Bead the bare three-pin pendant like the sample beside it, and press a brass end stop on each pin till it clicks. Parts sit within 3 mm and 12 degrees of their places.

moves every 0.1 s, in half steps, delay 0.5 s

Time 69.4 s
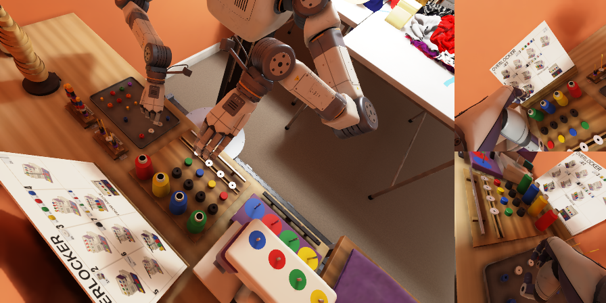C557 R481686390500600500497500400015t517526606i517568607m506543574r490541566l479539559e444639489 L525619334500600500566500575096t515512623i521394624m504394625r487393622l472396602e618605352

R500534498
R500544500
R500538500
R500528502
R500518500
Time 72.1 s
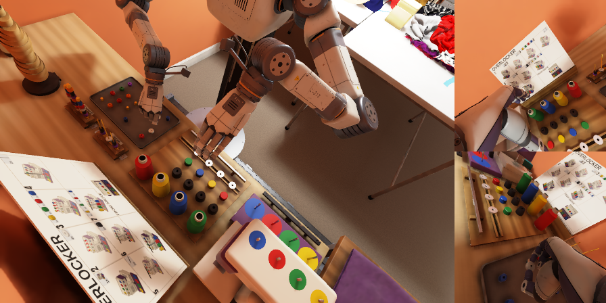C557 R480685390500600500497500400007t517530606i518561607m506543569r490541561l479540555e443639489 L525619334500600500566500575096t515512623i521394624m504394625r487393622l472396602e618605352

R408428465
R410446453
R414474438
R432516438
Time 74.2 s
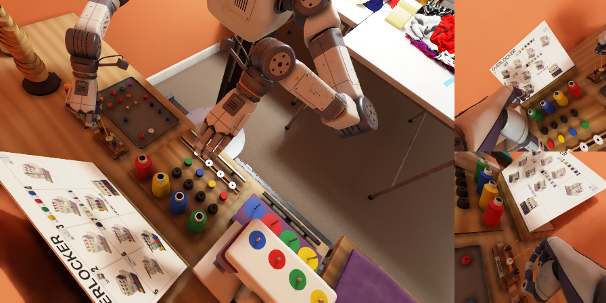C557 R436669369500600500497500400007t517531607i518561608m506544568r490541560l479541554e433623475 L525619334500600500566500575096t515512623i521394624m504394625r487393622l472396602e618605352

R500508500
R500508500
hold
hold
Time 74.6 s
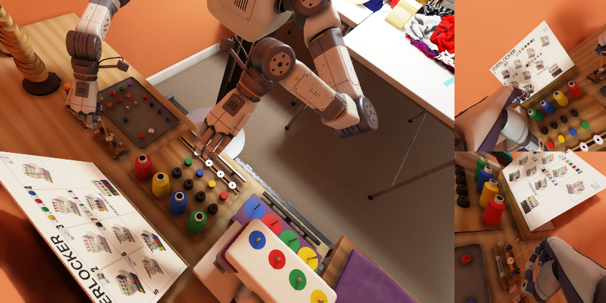C557 R436670369500600500497500400007t517531607i518561608m506544568r490541560l479541554e433623475 L525619334500600500566500575096t515512623i521394624m504394625r487393622l472396602e618605352

hold
R500510500
R500520500
R500536502e504506499
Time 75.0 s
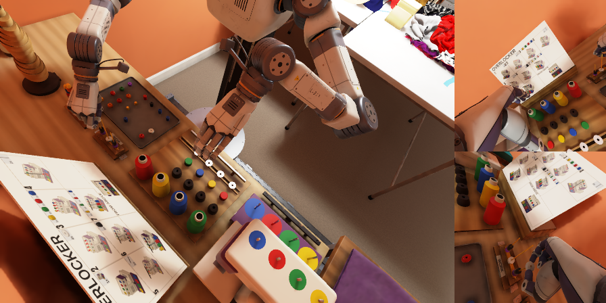C557 R436672369500600500497500400007t517531607i518561608m506544568r490541560l479541554e434624475 L525619334500600500566500575096t515512623i521394624m504394625r487393622l472396602e618605352

R500546500
R500544500
R500532500
R500514500
hold
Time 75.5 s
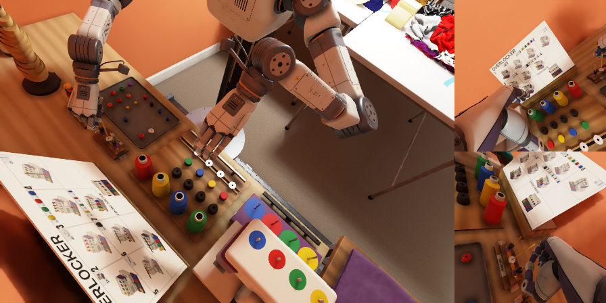C557 R436674369500600500497500400007t517531607i518561608m506544568r490541560l479541554e434624475 L525619334500600500566500575096t515512623i521394624m504394625r487393622l472396602e618605352

hold
Ri500498499
Rt500501500i500499500
Rt500499500i500501500
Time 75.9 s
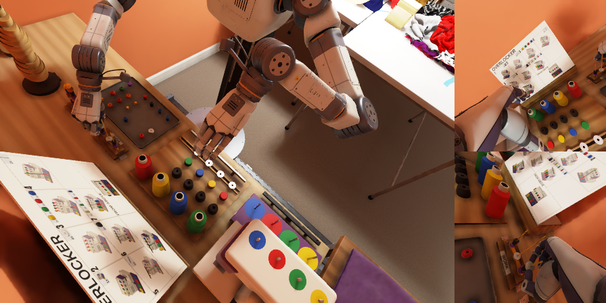C557 R436681369500600500497500400007t517531607i518561608m506544568r490541560l479541554e436626475 L525619334500600500566500575096t515512623i521394624m504394625r487393622l472396602e618605352

Rt500496501i500503500
R500498500t500494501i500505500
Rt499495500i499506500m500500503r500500502l500500502
Rt500499499i499503500m500499505r500499504l500498503
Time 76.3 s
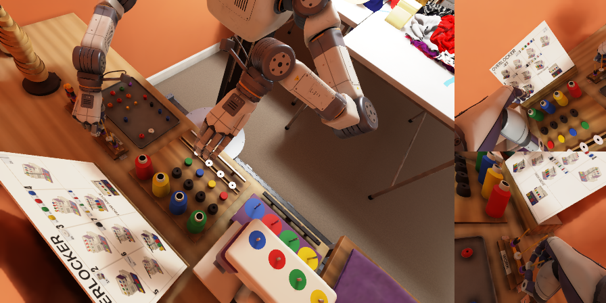C557 R436682369500600500497500400007t517531607i518561608m506544568r490541560l479541554e436627475 L525619334500600500566500575096t515512623i521394624m504394625r487393622l472396602e618605352

Rm500499505r500499505l500499504
R500498500l501499503
R500490500m500500502r500500502
R500476500
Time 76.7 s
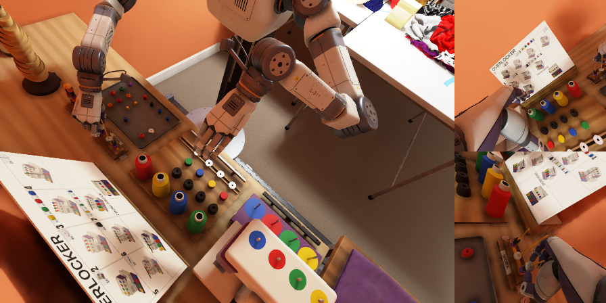C557 R436682369500600500497500400012t517527608i518565608m506544568r490541560l479541554e436627475 L525619334500600500566500575096t515512623i521394624m504394625r487393622l472396602e618605352

R500450500r500500501
R500424500
R500402500
R502396502
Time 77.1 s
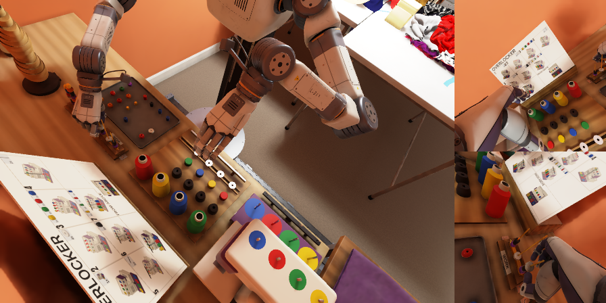C557 R436682369500600500497500400014t517526607i517568608m506543573r490540565l479539559e436627475 L525619334500600500566500575096t515512623i521394624m504394625r487393622l472396602e618605352

R514400516
R532422533
R554466548e485494534
R574508550500498500500
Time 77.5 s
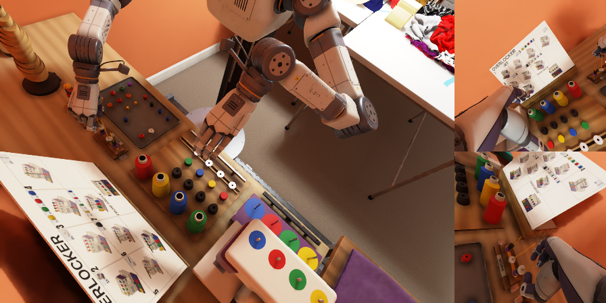C557 R436671369500600499497499400014t517526607i517568608m506543574r490540566l479539559e434624475 L525619334500600500566500575096t515512623i521394624m504394625r487393622l472396602e618605352

R586546538502496498500
R588564522502494498500
R585572510500494500500
R586574508500494500500
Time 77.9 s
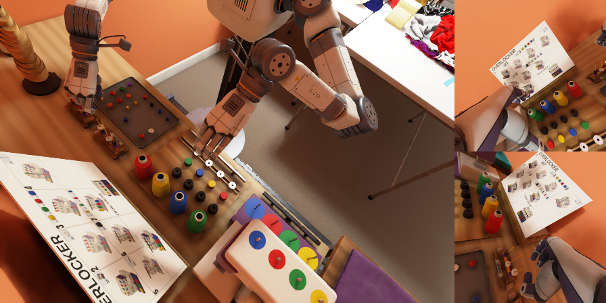C557 R440653373500600499497499400014t517526607i517568608m506543574r490540566l479539559e429618477 L525620334500600500566500575096t515512623i521394624m504394625r487393622l472396602e618605352

R582574507500494500500
R576576508500494500500
R553582507500494500500
R530582504
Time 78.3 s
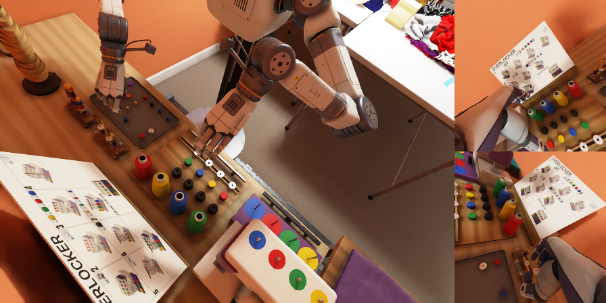C557 R456662380500600500500500400014t517526607i517568608m506543574r490540566l479539559e431623482 L525619334500600500566500575096t515512623i521394624m504394625r487393622l472396602e618605352

R510566501500498500500
R504542501
R500520500500498500500
hold
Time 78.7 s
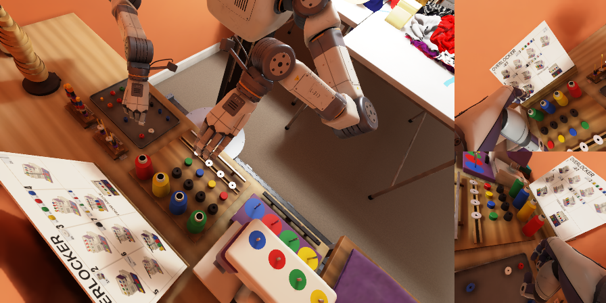C557 R472677381500600500504500400014t517526607i517568608m506543574r490540566l479539559e438632482 L525619334500600500566500575096t515512623i521394624m504394625r487393622l472396602e618605352

hold
R500500500
hold
R500510500
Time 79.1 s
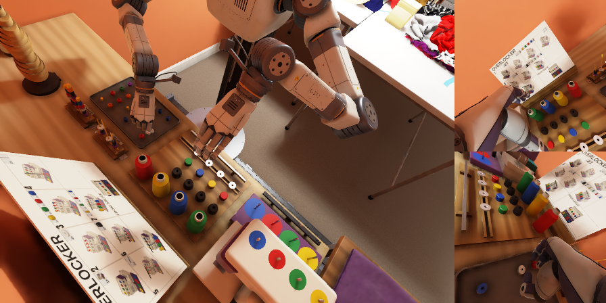C557 R474688381500600500505500400014t517526607i517568608m506543574r490540566l479539559e442637483 L525619334500600500566500575096t515512623i521394624m504394625r487393622l472396602e618605352

R500526500
R500540500
R500542502
R500534502
R500522500
R500512500
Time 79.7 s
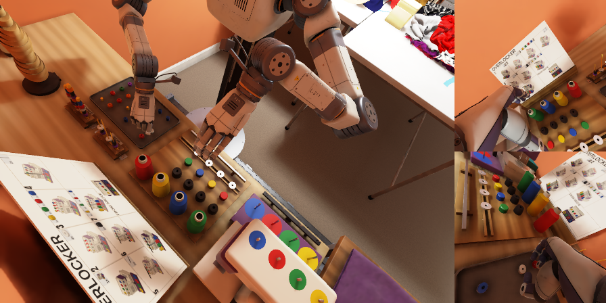C557 R474689381500600500506500400014t517526607i517568608m506543574r490540566l479539559e443637483 L525619334500600500566500575096t515512623i521394624m504394625r487393622l472396602e618605352

hold
hold
Rt500505500i500495500
hold
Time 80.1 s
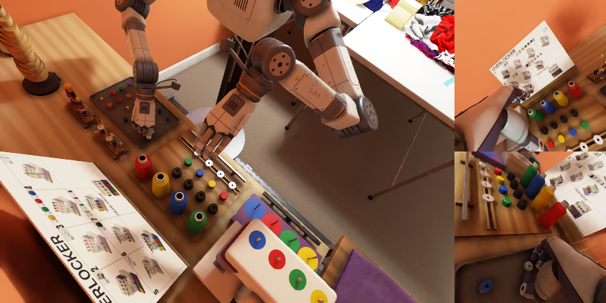C557 R474697382500600500506500400014t517526607i517568608m506543574r490540566l479539559e445639483 L525620334500600500566500575096t515512623i521394624m504394625r487393622l472396602e618605352

Ri500495500
Rt500502500i500495501
Rt500498499i500499499
Rt500500499i500499499m500500497r500500498l500500498
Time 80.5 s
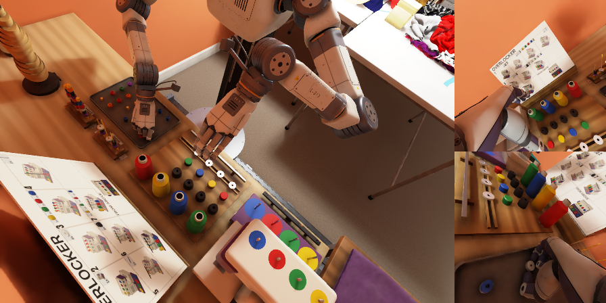C557 R474698381500600500506500400014t517526607i517567608m506543574r490540566l479539559e445640483 L525619334500600500566500575096t515512623i521394624m504394625r487393622l472396602e618605352

R500502500r500500497
R500490500t500503499i500497500m500500497r500500497l500500497e492492499
R500476500m500500497r500500497
R498448498t501502499m500500497l501501498
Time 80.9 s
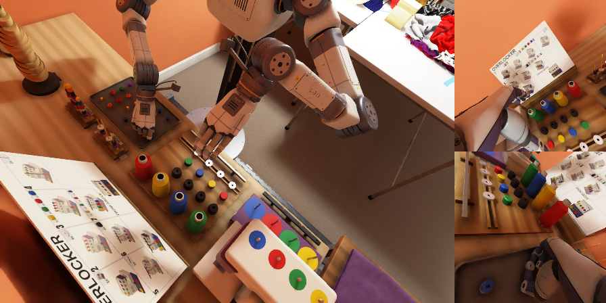C557 R474698381500600500506500400008t517530607i518562608m506543574r490540566l479539559e445640483 L525619334500600500566500575096t515512623i521394624m504394625r487393622l472396602e618605352

R496426497r500501498
R486408488500504500500t500501500l500501499
R473406476500506500500
R460406464500506500500
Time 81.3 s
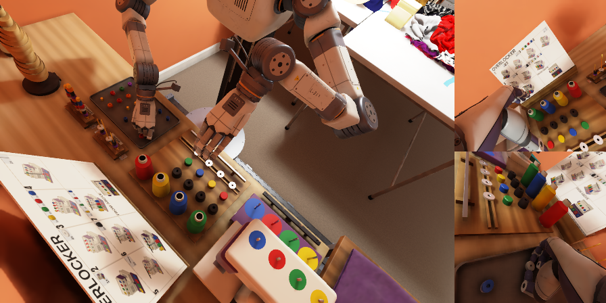C557 R474697382500600500506500400007t517530606i518562608m506543571r490540563l479539557e445639483 L525619334500600500566500575096t515512623i521394624m504394625r487393622l472396602e618605352

R453408459500506500500
R449410457500506500500e475452460
R450412455500506500500e477450459
R446420450500506500500e482452457
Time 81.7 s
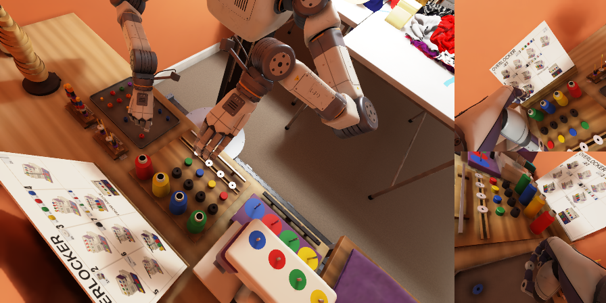C557 R473685381500600500505500400007t518531606i518562608m506543568r490541561l479540555e441635482 L525619334500600500566500575096t515512623i521394624m504394625r487393622l472396602e618605352

R443436446
R440474439500504500500
R444514438500502500500
R463554459
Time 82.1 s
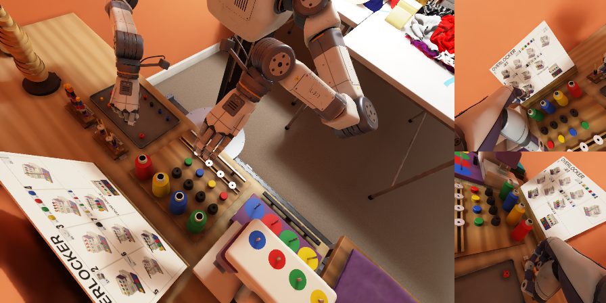C557 R464664372500600500500500400007t518531607i518562608m506543568r490541561l478540555e437628475 L525619334500600500566500575096t515512623i521394624m504394625r487393622l472396602e618605352

R482572481
R496568499
R502544500
R502522500
